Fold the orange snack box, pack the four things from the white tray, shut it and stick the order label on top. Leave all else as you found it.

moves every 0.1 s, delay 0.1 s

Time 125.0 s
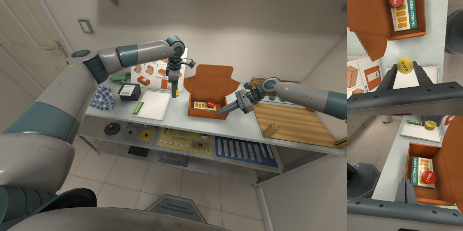C548 R565622365435575509513500599002e649554286 L505607393501599512487512402054e425545349 E510548

L571499485
L572500492
L570503495
L557513499
L541524502
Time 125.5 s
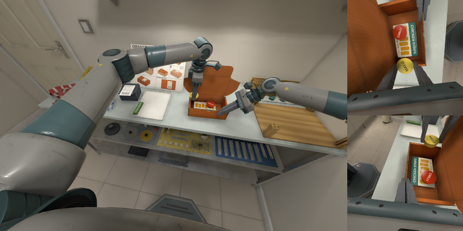C548 R565622365434575509513500599002e649554286 L533607389501599511487511402054e450544350 E510548

L523533504
L510537505
L502536503
L500531501
L499521500
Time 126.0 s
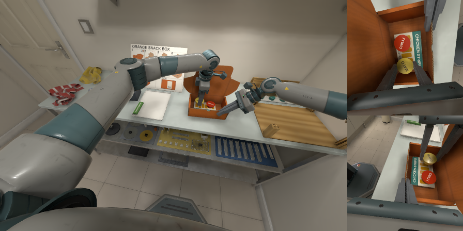C548 R565622365434575509513500599002e649554286 L541620390501599512487512402054e462551349 E510548

hold
hold
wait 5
L498500499
hold
hold
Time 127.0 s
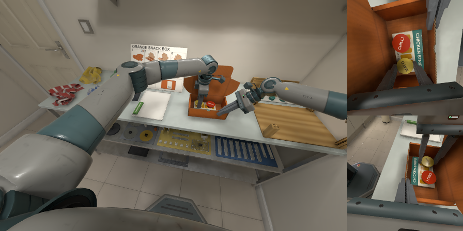C548 R565622365435575509513500599002e649554286 L541624390502599512487512402054e462554349 E510548

L499500500500500500510
L499500500500500500506
L499496499
L499476498
L497456497
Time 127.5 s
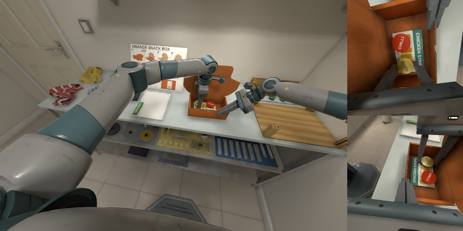C548 R565622365435575509513500599002e649554286 L541624390502599512487512402060e461554349 E510548

L487447494
L474453490499500500500
L456469486498500501500
L442484482496500501500
L432493480496500501500
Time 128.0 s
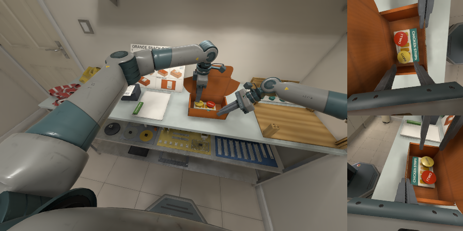C548 R565622365435575509513500599002e648554286 L535608388502599512487512402060e454545350 E510548

L429498479495501500500
L433500481496502501500
L439500484496505501497
L446501490497512502500
L451501496498519502500
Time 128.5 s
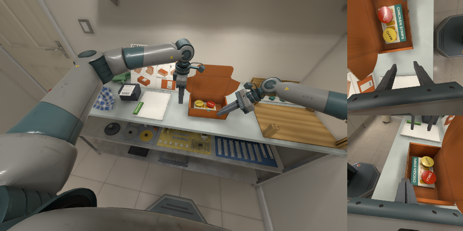C548 R565622365435575509513500599002e649554286 L510607381501600507485508401057e428545350 E510548

L457502500499523502500
L461502502499525502497
L464502503499526501500
L465502504500526501500
L465502504500526501500
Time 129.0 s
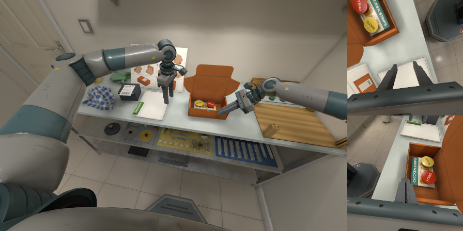C548 R565622365435575509513500599002e649554286 L493608380501600505456505410054e413546346 E510548

L465501504500526502496
L465501504500526502500
L465501504500526502500
L465502504500526501500
L465502504500526501496
